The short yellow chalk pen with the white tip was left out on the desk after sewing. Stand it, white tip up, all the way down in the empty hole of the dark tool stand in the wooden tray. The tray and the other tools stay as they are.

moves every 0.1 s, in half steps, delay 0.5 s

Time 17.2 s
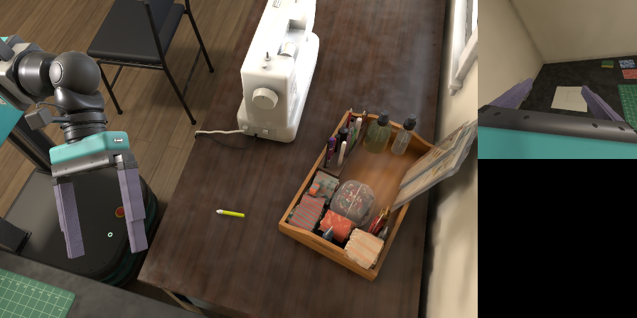C559 R433644297513548413410543510128e402618367

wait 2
Re500500500
R500502500e499500498
Re498498501
Re498496501
Re498494501
Re499494498
Re498494501
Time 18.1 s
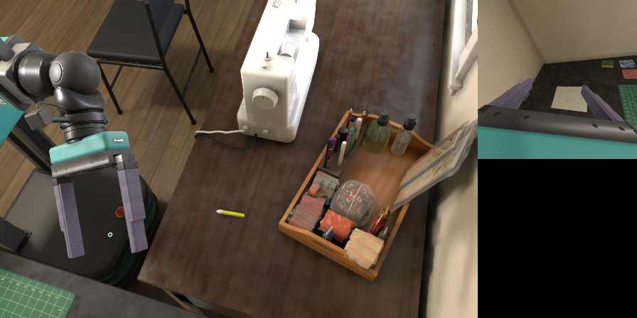C559 R433644297513548413410543510128e402618367

Re498494501
Re500494500
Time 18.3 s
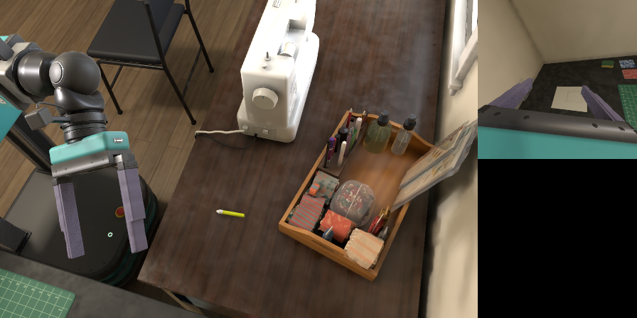C559 R433644297513547413410543510128e402618367

Re500492500
Re500490500
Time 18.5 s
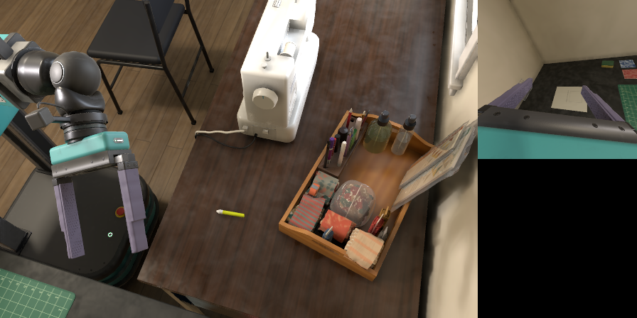C559 R433644297513547413410543510128e402617367

Re500492500
R500500500e500492500
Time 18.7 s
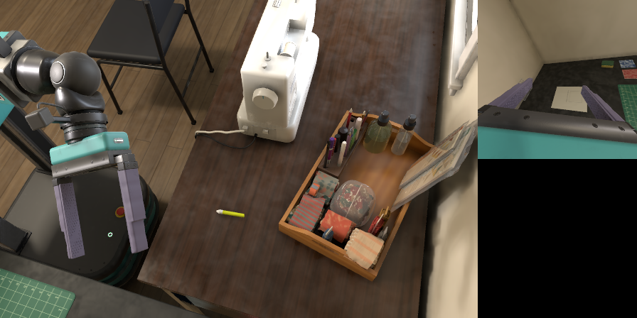C559 R433644297513547413410543510128e401616368

Re500494500
Re500496497
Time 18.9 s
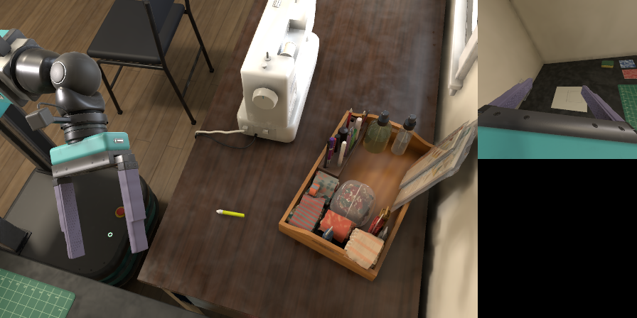C559 R433644297513547413410543510128e401616368

R500498500e500494500
hold
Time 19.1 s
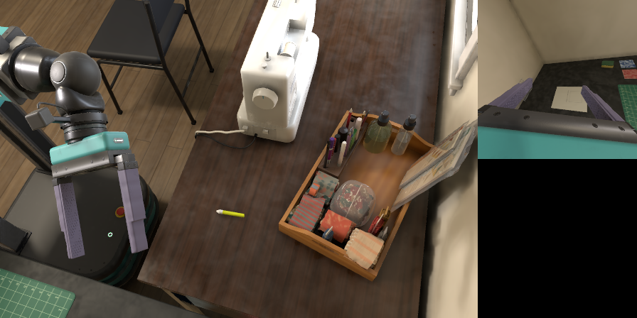C559 R433644297513547413410543510128e401615368

hold
hold
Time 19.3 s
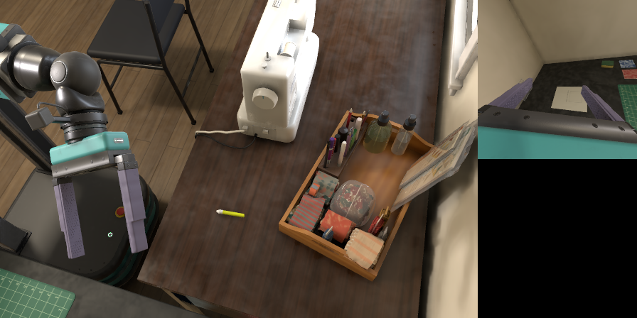C559 R433644297513547413410543510128e401614368

hold
hold
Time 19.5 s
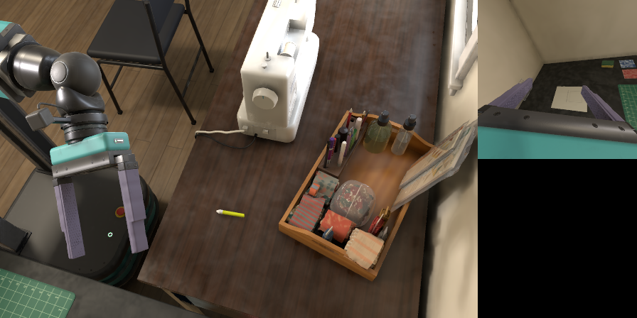C559 R433644297513547413410543510128e401614368

R507510505508500494500
R515524511515500487500
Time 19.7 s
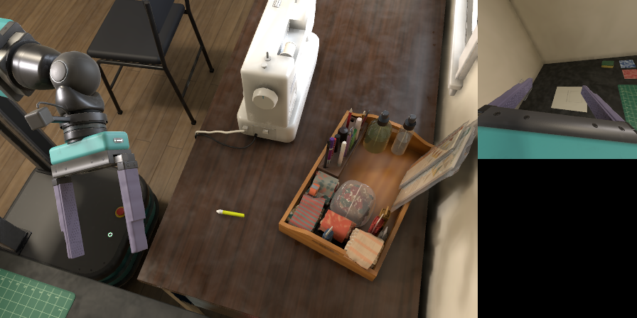C559 R433644297513547413410543510128e401613368

R524544519526500478500
R534562529538500471490
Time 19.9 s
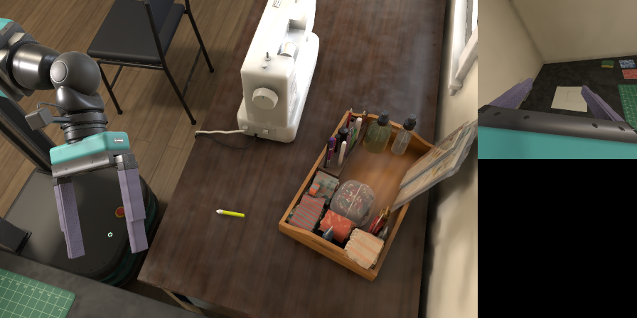C559 R433644297513547413410543510128e401613368

R541578539546502464500
R545586548549502462472
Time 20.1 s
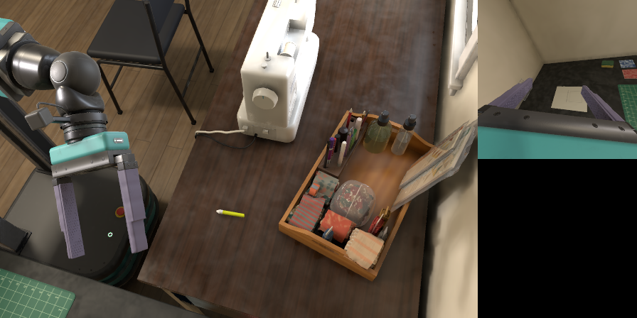C559 R433645297513548413410543510128e401613368

R548594557550504463500
R548598564551504465465
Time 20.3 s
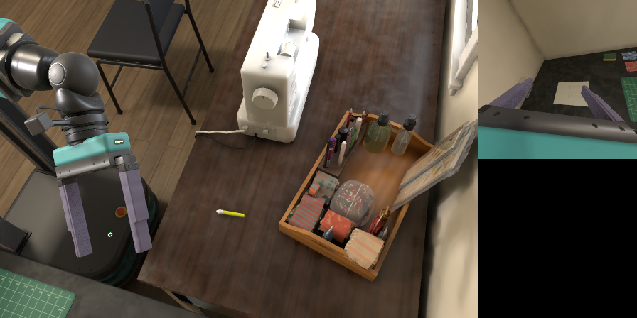C559 R435648299516553417413547514128e401613367

R545600569550506466500
R543600573548508467485
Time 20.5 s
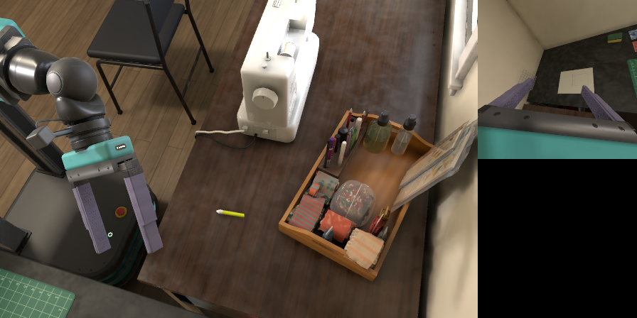C559 R439655302522563425419555522128e401613365

R540600576547508469500
R537598576547510469484
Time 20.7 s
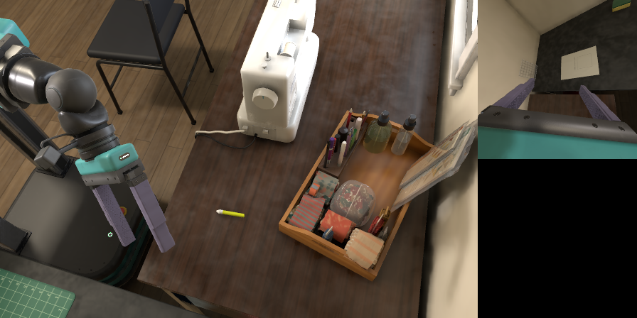C559 R444665307531571437428561533108e400616363

R533596574547514469500
R529596572548518467485
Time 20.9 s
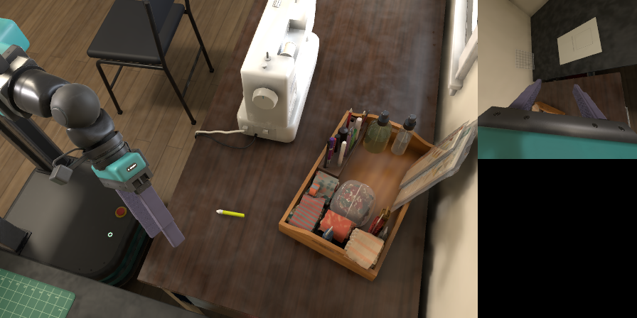C559 R449676314539577450437562546083e399620361

R524592569550522469500
R519586563548524470500
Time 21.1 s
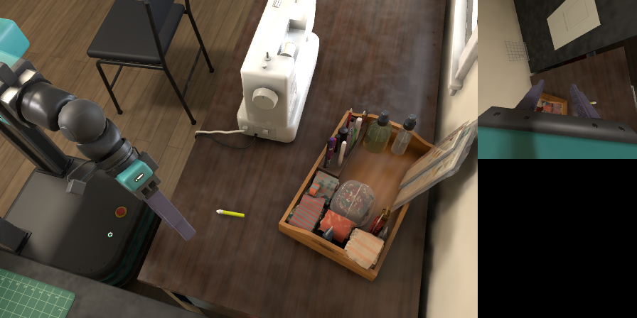C559 R453686322547579462446560559068e398627360

R515578555545528470500
R510572546544532471500
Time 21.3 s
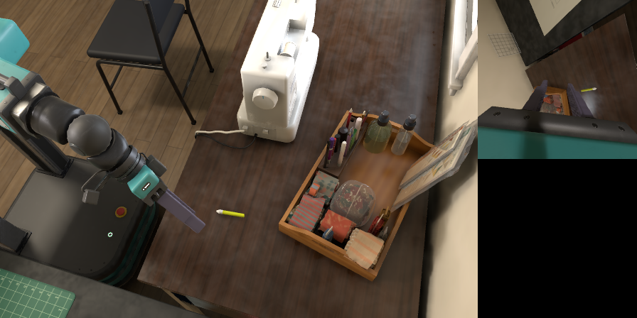C559 R457697330555579473456555571052e397636360

R505560535539534475500
R502548524533534477500
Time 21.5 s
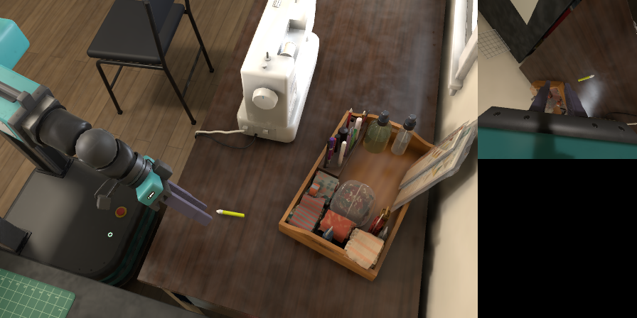C559 R460707338563576482468546582037e395645361

R500538516524530482500
R498530510518524485500
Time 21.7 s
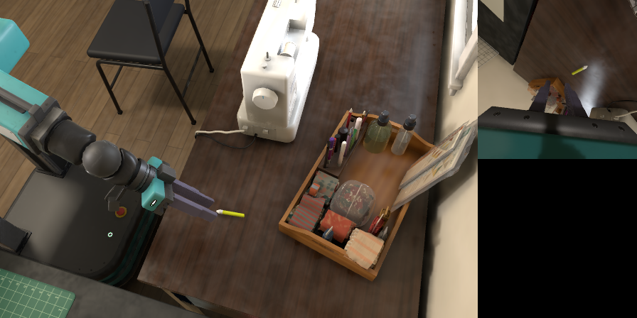C559 R462716344569571488481534592037e393655362

R498522507512518490500
R498514504508512494500
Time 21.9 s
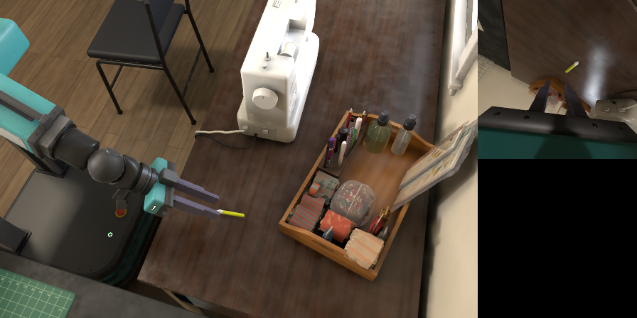C559 R463724348575565490495521598037e391665365

R500506503505508496500
hold
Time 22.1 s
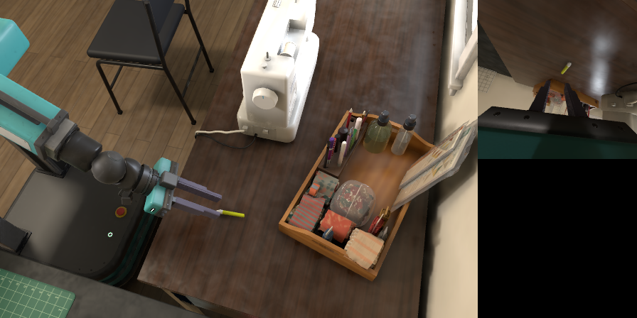C559 R463728351579560487509510599037e389672368

hold
R500502500
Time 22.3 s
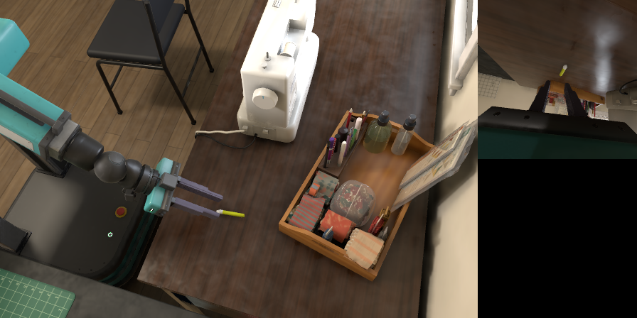C559 R463731351581557484517503598037e387677371

R500506503502500499500
R502512506500500497500
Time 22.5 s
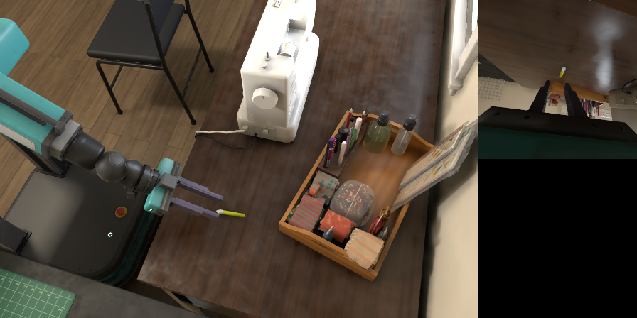C559 R463732352581556482521501598037e387680373

R502512506499500496500
R502512506498500494500
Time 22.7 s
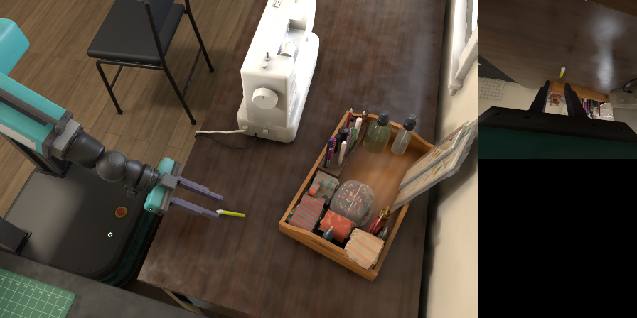C559 R463732352581556481522500597037e387680373

R501512504499500493500
R501514504499500493494
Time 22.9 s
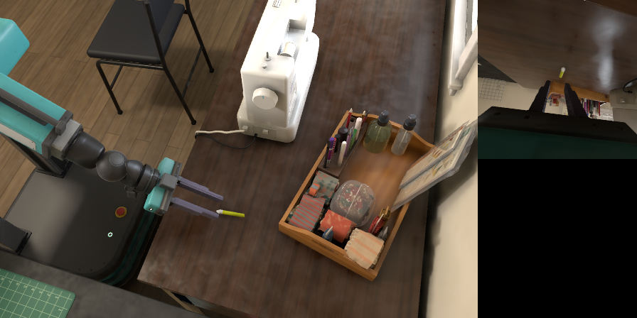C559 R463733352581556481522500597037e387680373

R501516504499502493500
R501520504498502491487
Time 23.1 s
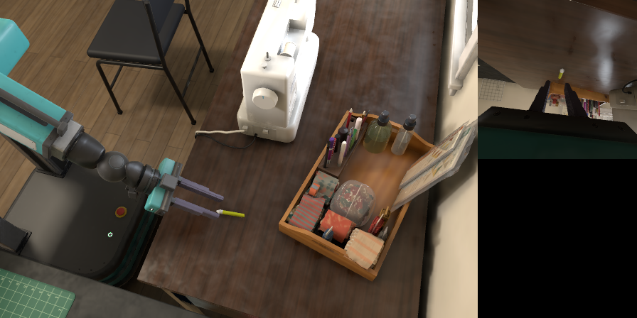C559 R463734353582555481522500597037e386682374

R500522503498500491500
R500522500498500494500
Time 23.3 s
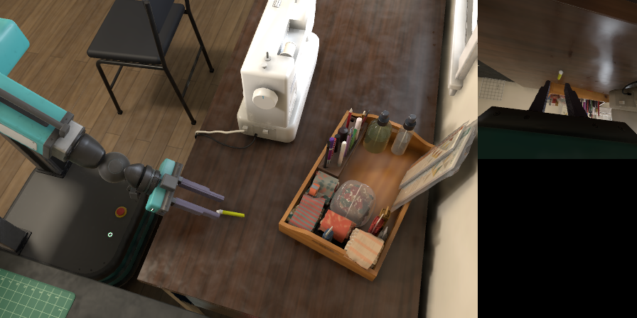C559 R463735353583552481522500597037e386684374

R500518500
R501512502
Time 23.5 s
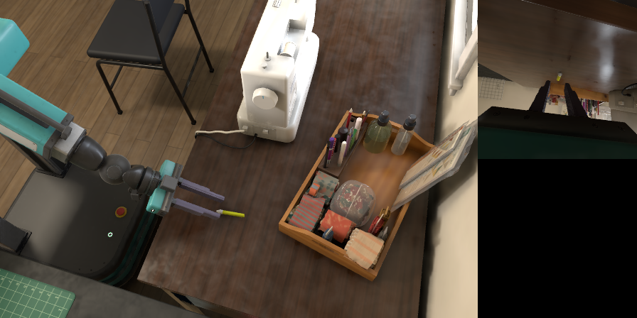C559 R463737354584550481523499597037e386686375

R501506502
hold
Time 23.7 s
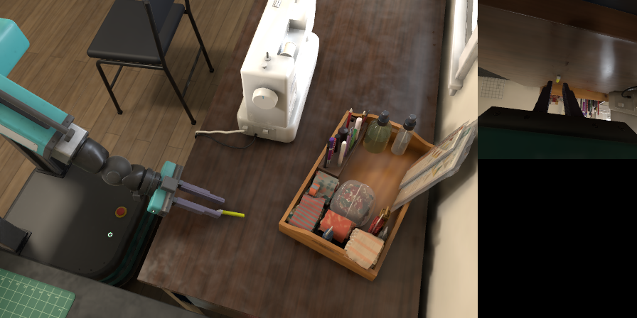C559 R463739354586547480523499597024e385690376

hold
R500500500500500500476
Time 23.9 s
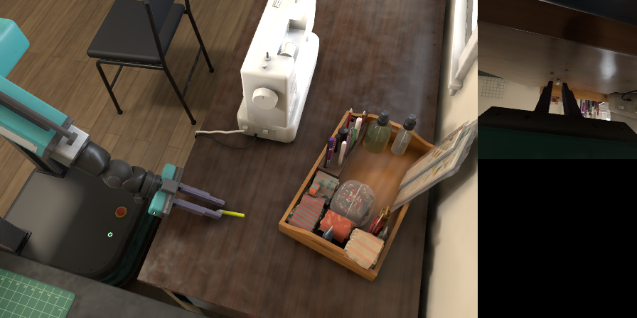C559 R463742354587546480523499597024e385693376

hold
hold
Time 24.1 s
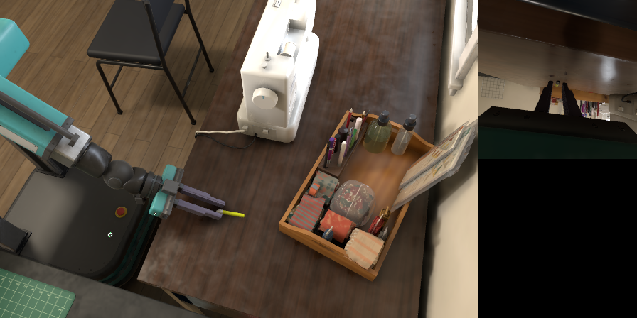C559 R463743354587546480523500597024e385695376

hold
hold
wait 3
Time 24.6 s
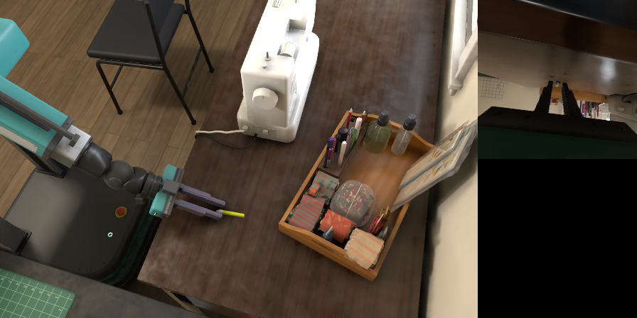C559 R463743354587545480523499597024e385695376

R507482502505498496500
R514464507511496491500
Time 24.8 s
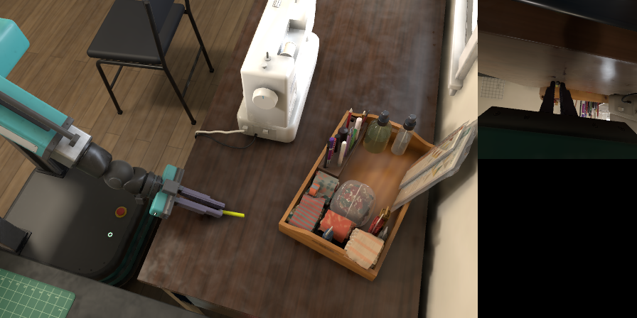C559 R463743354587545480523500597011e385695376

R522456513518496490500
R528456515525498492500
R530458517529498497500
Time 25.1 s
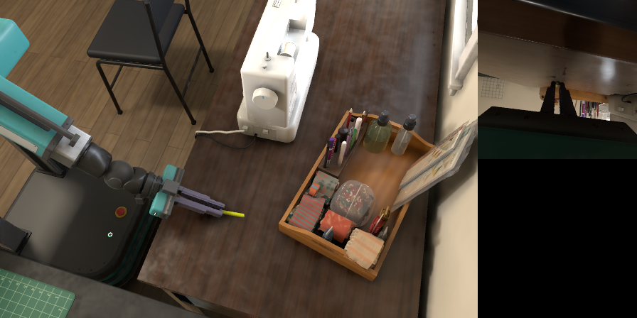C559 R463743354587545480523500597010e385695376

R530460517530500498500
R530464517531500500500
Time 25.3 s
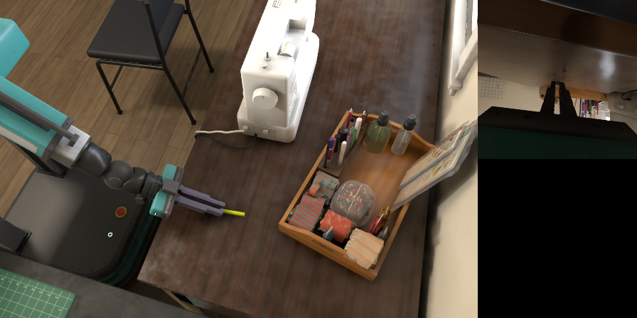C559 R464740355588544481522497597010e385694376

R531466518531502500500
R531466518531504503500
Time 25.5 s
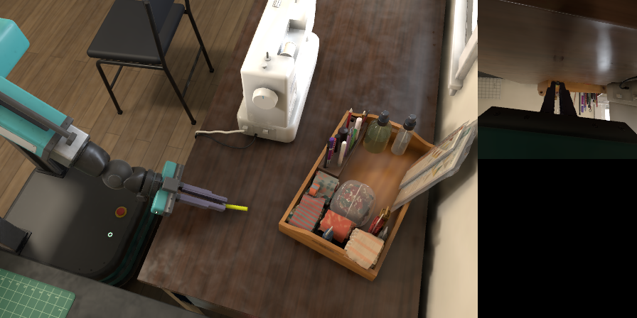C559 R467736356589543486521489597010e385691374

R532466520531504506500
R531468518532504507500
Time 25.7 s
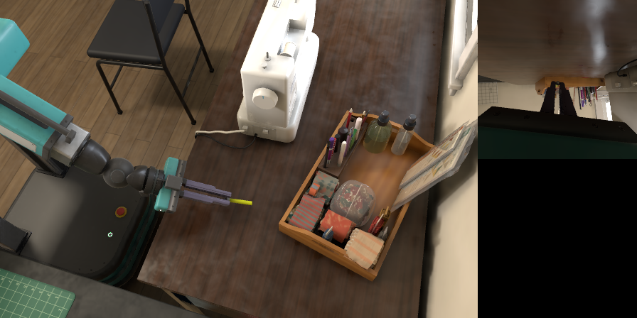C559 R470731358590543491520479596010e388688373

R531468518532504507500
R535468520532506507500
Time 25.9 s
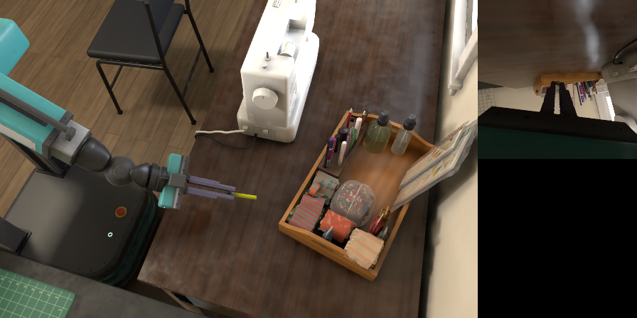C559 R473727360590544495521468592010e390684372

R538466523535508510500
R539464525536510512500
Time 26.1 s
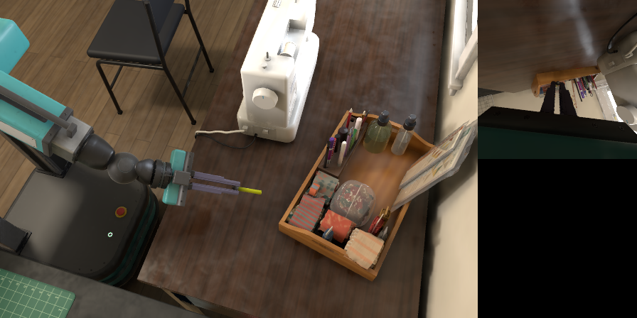C559 R477724362589546499523458588010e393680371

R540464526537512513500
R543464527537512513500
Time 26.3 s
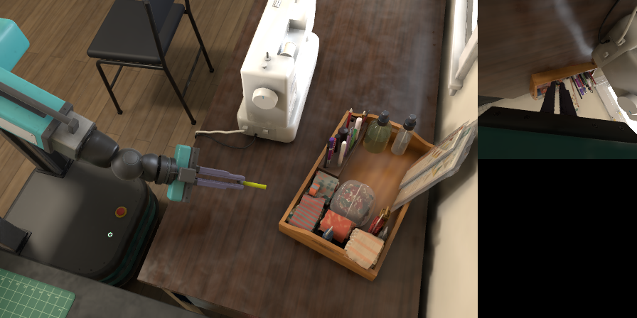C559 R480721364588548503525449582010e397676370

R546462527537514516500
R548462530538516518500
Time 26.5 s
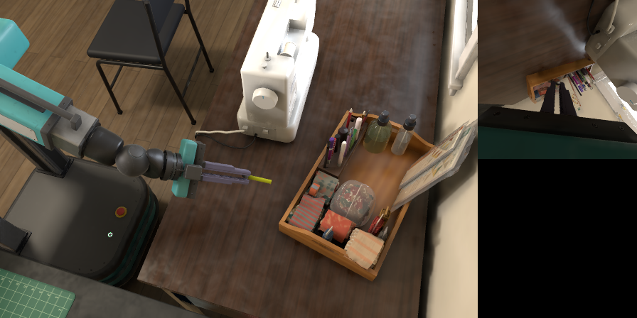C559 R484717366586550507529441575010e401672370

R551462533539520522500
R554462536541522523500
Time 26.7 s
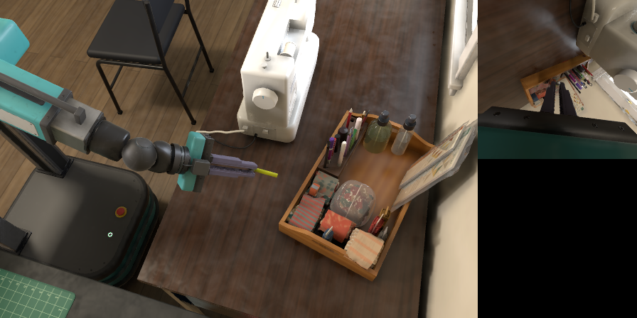C559 R488713369584553510534433566010e406668370

R556460536541524523500
R558460538539528525500
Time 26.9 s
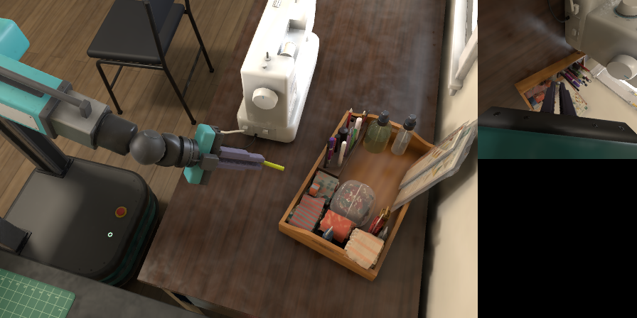C559 R492710372582556514541427555010e411663370

R560462541539530528500
R564464543537534529500
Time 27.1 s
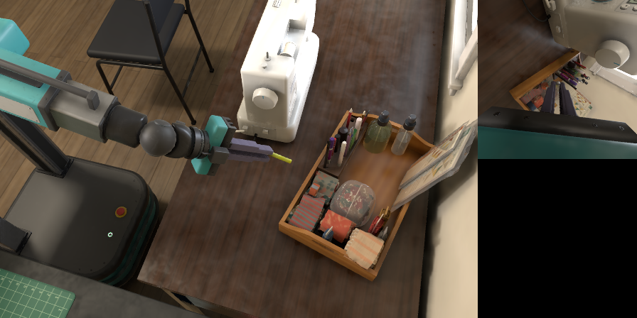C559 R498705375578560517550424541010e418658370

R566466544536538530500
R566470544536542530500
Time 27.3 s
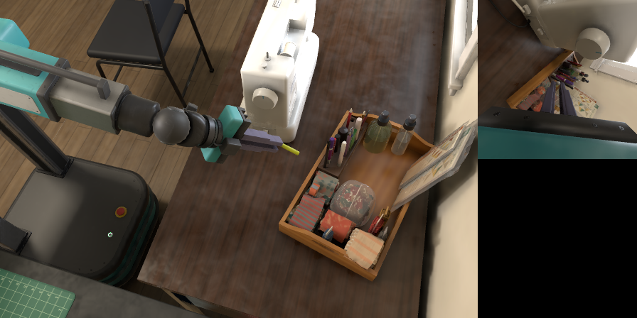C559 R503701379574564519560424526010e426652372

R567472546533544530500
R567478546530546530500
